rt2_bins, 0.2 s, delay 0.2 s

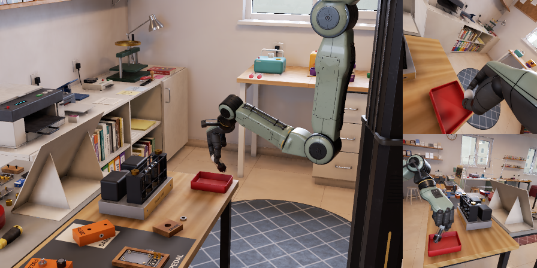R 435 -265 117, 0 0 -100, 32 -95 0, 11, tips 19 35 148, 21 75 150, 9 54 76, -13 52 68. Base. Camera 383 1571 839, 5 -94 -32, -100 -6 0

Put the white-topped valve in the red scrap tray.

0 127 129 113 128 128 128 255 127 126 129 127 131 130 128 128 128 128 128 128 128 128 128
